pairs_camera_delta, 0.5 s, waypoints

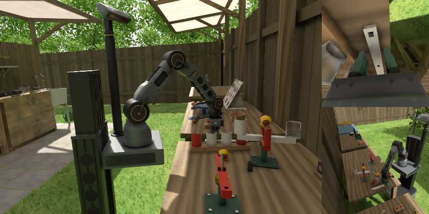R 310 162 1234, 5 98 19, 17 -20 96, 40. Base. Camera 468, -5 -98 -19

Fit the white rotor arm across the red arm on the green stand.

position x=+2 y=+38 z=+5 grip=-40 | base forward=+0 left=+0 turn_left=+0.0
